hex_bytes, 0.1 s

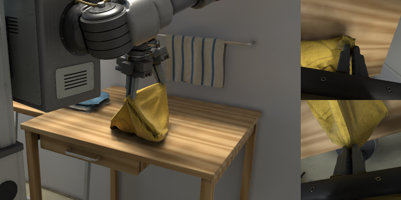R -53 354 1155, -8 100 5, 82 10 -56, 7. L 49 354 1329, 36 93 -9, 78 -35 -52, 6. Base. Camera 524, 1 31 95, 100 -3 0

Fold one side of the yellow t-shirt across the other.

7EE7AE82E7F97F8801EF67F07A280F8297EE80AEE9800800800
